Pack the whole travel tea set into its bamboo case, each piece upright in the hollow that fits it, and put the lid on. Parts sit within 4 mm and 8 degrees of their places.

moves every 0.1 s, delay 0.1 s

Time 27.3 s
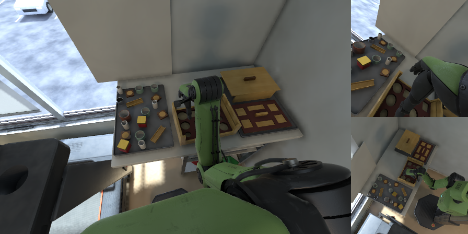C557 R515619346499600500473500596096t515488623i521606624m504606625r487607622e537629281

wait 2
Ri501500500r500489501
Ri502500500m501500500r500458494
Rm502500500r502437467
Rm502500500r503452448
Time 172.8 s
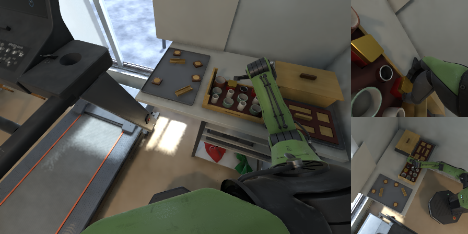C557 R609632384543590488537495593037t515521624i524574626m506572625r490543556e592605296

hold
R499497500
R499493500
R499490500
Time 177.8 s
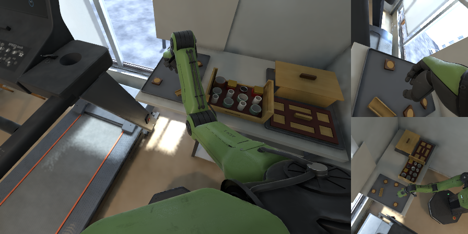C557 R503616398523596515440502580021t515529624i523564625m506565625r490540566e527605314

B505500478
R501500501 B510500462
B513499448
R501501501 B516499437
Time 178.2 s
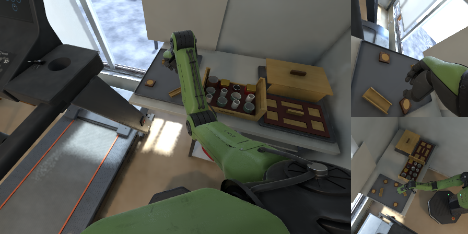C557 R503616398523596515440502580021t515529624i524564625m506565625r490540566e525605314

R501501500 B517499430
B518499427
B518499427
B518499429
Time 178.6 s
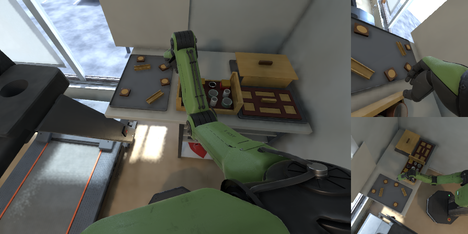C557 R503616398523596515440502580021t515529624i523564625m506565625r490540566e525605313

B516499437
B513499448
B510499461
R499499499 B506500477
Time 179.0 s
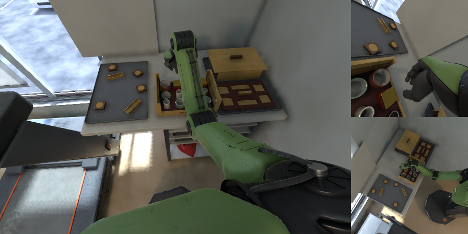C557 R503616398523596515440502580021t515529624i523564625m506565625r490540566e526605313

B502500490
R498499500500500500500 B500500492
B500500481
R501499500 B500500467
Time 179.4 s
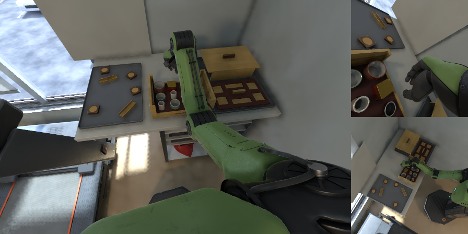C557 R502616398522596515440502580021t515529624i523564625m506565625r490540566e526605314

R503500500 B500500454
B500500444
B500500435
R500500500 B500500428
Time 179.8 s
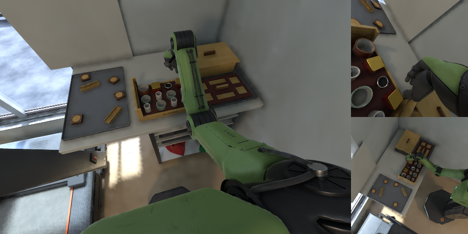C557 R503616398523596515440502580021t515529624i523564625m506565625r490540566e525605314

B500500423
R501500500 B500500420
B500500420
B500500422
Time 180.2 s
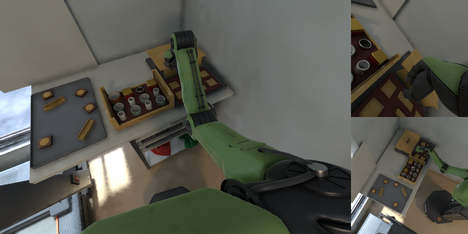C557 R503616398523596515440502580021t515529624i523564625m506565625r490540566e524605314

B500500426
B500500431
B500500440
B500500450
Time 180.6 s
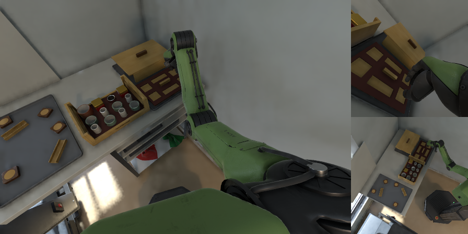C557 R503616398523596515440502580021t515529624i523564625m506565625r490540566e525605314

R499500500 B500500461
B500500473
R499500500 B500500486
R499500500
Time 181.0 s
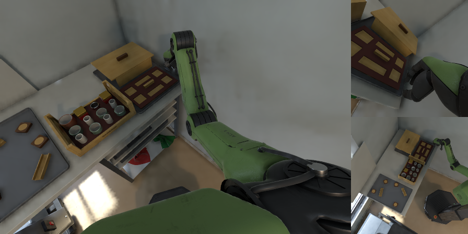C557 R503616398522596515440502580021t515529624i523564625m506565625r490540566e526605314

hold
hold
hold
R499500500
R493499500500499500500
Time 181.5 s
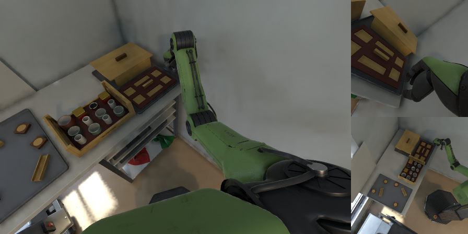C557 R503616398522596515440502580021t515529624i523564625m506565625r490540566e527605314

R485500501499497501500
R474507502499495501500
R463516503498494502500
R455524505498493503500
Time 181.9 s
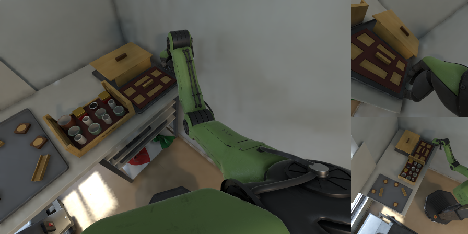C557 R497617399521597515437502577021t515529624i523564625m506565625r490540566e523604314

R450527506499493503500
R450528506499493503500
R452527504500493503500
R460521503500495502500
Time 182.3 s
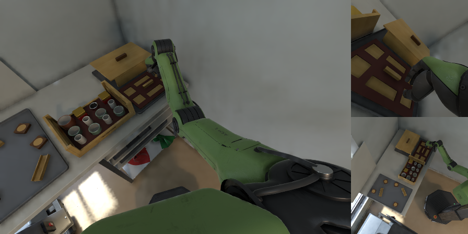C557 R477628401515598514429501570021t515529624i523564625m506565625r490540566e515599314

R471516501500497502500
R484508500
R494503499501499501500
hold
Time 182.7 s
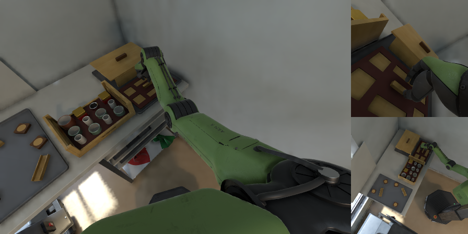C557 R465635401513598514425500567021t515529624i523564625m506565625r490540566e510594315

hold
hold
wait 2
R501501500
hold
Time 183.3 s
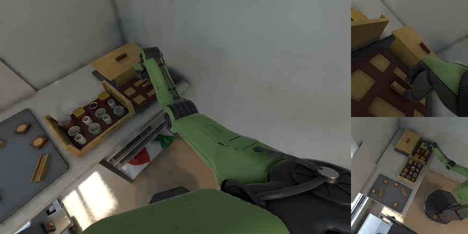C557 R464635401512598515425499566021t515529624i523564625m506565625r490540566e509594315

hold
hold
R501505500
R502510500500500499500
R502513499
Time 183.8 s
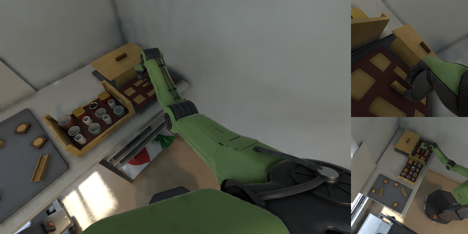C557 R465636401512598515425499566021t515529624i523564625m506565625r490540566e510594315

R501512500t500504500i500496500m500496500
R500512500t500505500i500495500m500495500
R500509500i500494500m500495500
R500506500t500504500i500495500m500495500
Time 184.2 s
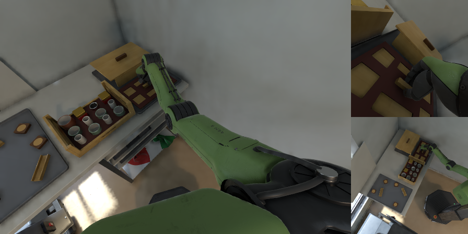C557 R465641401513598515425500566013t515533624i524561626m506561625r490540566e510595315

R500502500t500502499i500498499m500499499
Rt501510497i499496498m500497498r500500498
Rt502517494i499493497m500494496r500500497
Rt502517494i498492497m500493497r500500497
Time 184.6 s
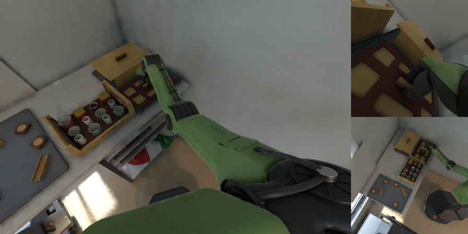C557 R465642401513598515425500566010t515534624i524559625m506559625r490540565e510595315

Rt502517494i498491497m499492497r500500497
Rr500500497
Rr500500497
Rr500500497
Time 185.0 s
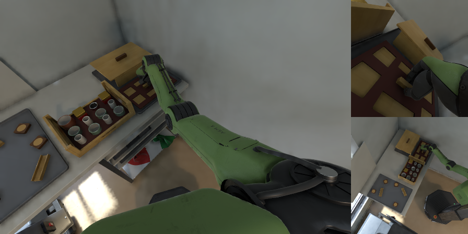C557 R465642401513598515425500566009t515535624i523558625m506559625r490540561e510595315

hold
R500498500m500493497r500501498
R501489499
R501476497501499500500
R504464492501498500500i499491497r500501499
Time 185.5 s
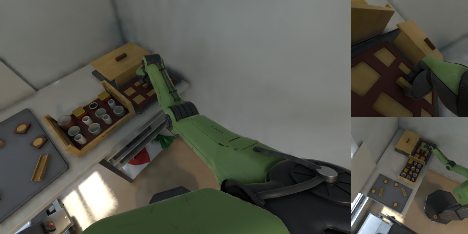C557 R465641401513598515425500566009t515535624i523559625m506559625r490541558e510596314

R507457486500498500500
R511456480499498500500
R512459477499498500500t501517494r500501499
R512466477
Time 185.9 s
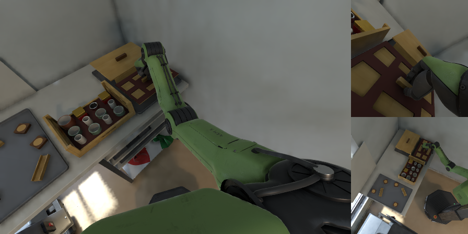C557 R468625396512598516423499564009t515535624i524559625m506559625r490542557e510599311

R510472480500499500500
R506484488
hold
R500499500499500499500
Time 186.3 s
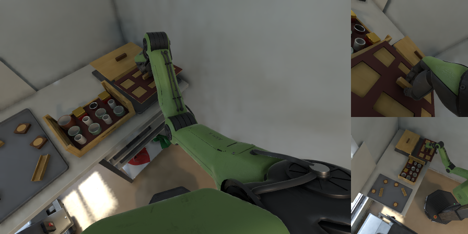C557 R472614388512598516422499563009t515535624i524559625m506559625r490543556e510602309

hold
hold
B499500498
B490500489
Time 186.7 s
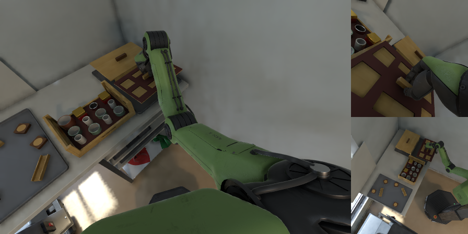C557 R472614388512598515422500563009t515535624i524559625m506559625r490543556e510601309

B475501474
R502498497 B462501460
B458502457
R501497497 B465501465
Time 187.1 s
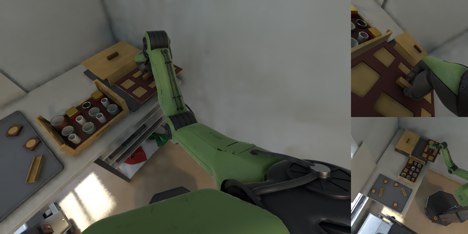C557 R472614388513598515422500563009t515535624i524559625m506559625r490543556e510601308

B482500482
R496502504 B496500500
B502500512
R499501502 B501500521
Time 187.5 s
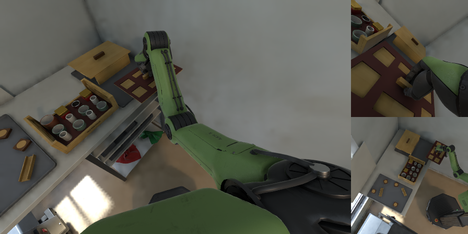C557 R472613389512598516422499563009t515535624i524558625m506559625r490543556e509602311

B500500530
R500497497 B500500539
B500500547
R498501501500500500500 B500500554
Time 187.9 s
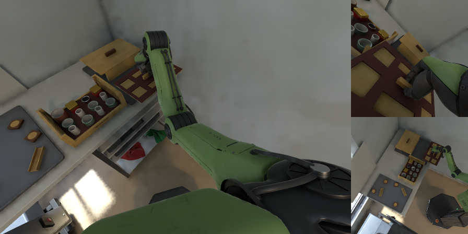C557 R472613388512598516422500563009t515535624i524559625m506559625r490543556e509601310

B500500561
B500500567
B500500572
R499499500 B500500577
